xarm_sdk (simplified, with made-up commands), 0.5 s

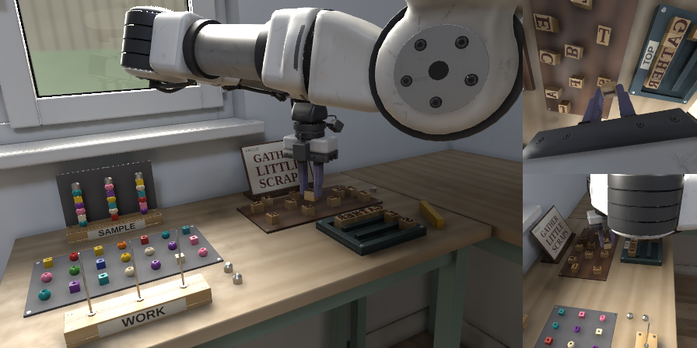R 611 -308 64, 0 0 -100, -100 -7 0, 25. Base. Camera 129 339 336, 67 -69 -27, -72 -69 -6
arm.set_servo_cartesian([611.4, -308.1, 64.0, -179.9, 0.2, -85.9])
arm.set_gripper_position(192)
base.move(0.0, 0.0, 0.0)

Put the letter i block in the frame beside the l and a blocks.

arm.set_servo_cartesian([490.7, -340.0, 60.2, -180.1, 0.2, -107.3])
arm.set_gripper_position(107)
base.move(-0.2, 0.0, 0.0)
